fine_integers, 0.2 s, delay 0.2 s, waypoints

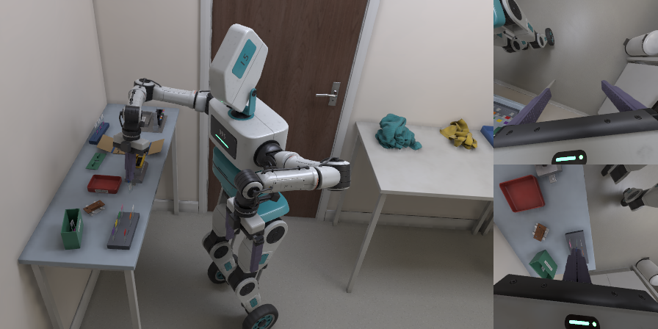R 488 -119 205, 17 13 -98, -61 79 0, 0. L 351 489 313, 0 0 -100, 0 100 0, 128. Base. Camera 837 1172 1262, -46 -66 -60, -85 52 7
48843,-11879,20544,-9421,27754,995,0,35057,48856,31284,-4,-31411,21,12800,0,0,0

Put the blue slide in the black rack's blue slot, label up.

43767,-20711,20442,-6853,28552,728,0,35071,48858,31262,-3,-31412,3,12800,-1,0,10
